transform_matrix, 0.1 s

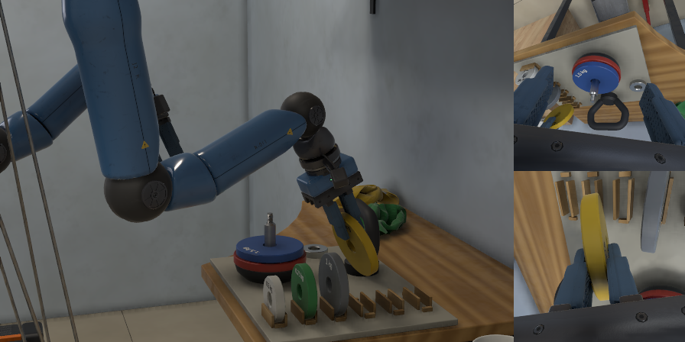R 521 -303 155, 38 -15 -91, -85 35 -41, 21. L 440 91 237, 17 -41 -90, 89 45 -4, 94. Base. Camera -609 -1187 580, 70 68 -22, 70 -72 -1
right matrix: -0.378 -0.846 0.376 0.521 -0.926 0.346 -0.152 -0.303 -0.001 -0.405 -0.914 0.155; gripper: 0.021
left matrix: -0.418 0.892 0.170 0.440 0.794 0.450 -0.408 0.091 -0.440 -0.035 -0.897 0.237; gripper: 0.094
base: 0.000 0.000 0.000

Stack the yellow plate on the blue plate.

right matrix: -0.337 -0.786 0.518 0.520 -0.941 0.279 -0.189 -0.286 0.004 -0.552 -0.834 0.164; gripper: 0.000
left matrix: -0.418 0.892 0.172 0.439 0.794 0.451 -0.408 0.091 -0.442 -0.034 -0.896 0.238
